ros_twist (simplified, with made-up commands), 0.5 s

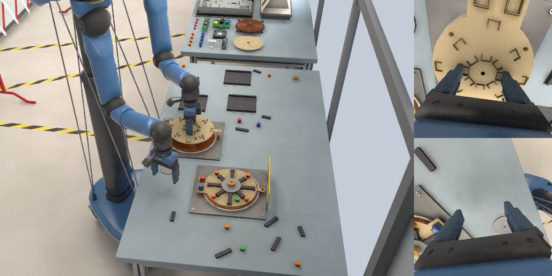R 397 -350 930, 0 0 -100, -100 10 0, 84. L 362 -36 933, 0 0 -100, -28 96 0, 80. Base. Camera 1037 -1415 2174, -30 70 -65, 92 40 0

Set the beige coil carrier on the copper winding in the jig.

right_twist: {linear: {x: 0.000, y: 0.000, z: 0.000}, angular: {x: 0.00, y: 0.00, z: 0.00}}
right_gripper: {position: 0.084}
left_twist: {linear: {x: -0.001, y: -0.002, z: -0.014}, angular: {x: -0.01, y: -0.02, z: 0.02}}
left_gripper: {position: 0.070}
cmd_vel: {linear: {x: 0.000, y: 0.000}, angular: {z: 0.000}}
